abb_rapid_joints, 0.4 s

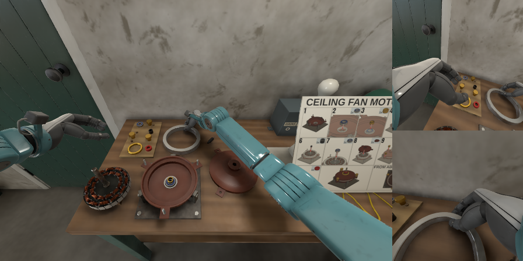R joints 66 -1 -44 56 26 -48 61, 715 44 20, 11 61 -79, 98 -17 0, 13, tips 15 32 125, 21 59 126, 5 61 125. L joints 22 76 -9 135 41 -53 109, 528 280 171, 44 -63 -64, -82 -57 0, 36, tips 15 -21 124, 21 -72 125, 4 -72 125. Torso joints 198. Base. Head 0 43. Camera 199 0 476, 73 0 -68, 0 -100 0
T_ROB_R: MoveAbsJ [65.8,-0.5,-43.7,56.2,26.4,-47.5,61.2], vmax, fine, tool0;
T_ROB_R: g_MoveTo 12.5;
T_ROB_R: Set_thumb [15.0,32.4,124.5];
T_ROB_R: Set_index [21.2,58.5,126.2];
T_ROB_R: Set_middle [4.6,61.3,125.1];
T_ROB_L: MoveAbsJ [22.0,75.6,-9.0,135.2,41.3,-53.4,109.1], vmax, fine, tool0;
T_ROB_L: g_MoveTo 36.1;
T_ROB_L: Set_thumb [15.0,-21.0,124.2];
T_ROB_L: Set_index [21.0,-71.8,125.1];
T_ROB_L: Set_middle [4.4,-72.4,125.3];
Set_torso [198.3];
Set_base [0.0,0.0,0.0];
Set_head [-0.1,42.9];

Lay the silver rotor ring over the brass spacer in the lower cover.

T_ROB_R: MoveAbsJ [65.8,-0.6,-43.7,56.1,26.4,-47.5,61.2], vmax, fine, tool0;
T_ROB_R: g_MoveTo 0.0;
T_ROB_R: Set_thumb [16.0,45.7,120.6];
T_ROB_R: Set_index [20.3,48.9,122.6];
T_ROB_R: Set_middle [4.6,55.8,123.3];
T_ROB_L: g_MoveTo 36.0;
T_ROB_L: Set_thumb [15.2,-20.6,124.2];
T_ROB_L: Set_index [20.9,-71.9,124.9];
T_ROB_L: Set_middle [4.4,-72.1,125.8];
Set_head [-0.2,42.9];
